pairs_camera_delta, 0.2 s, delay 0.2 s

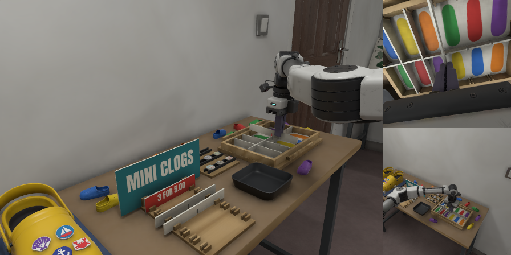R 286 15 903, 0 93 36, 72 -25 64, 2. Base. Camera 385, -3 -94 -33

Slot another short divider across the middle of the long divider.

position x=+1 y=+7 z=+2 rotation rx=-1.4 ry=+0.4 rz=-1.0 grip=-2
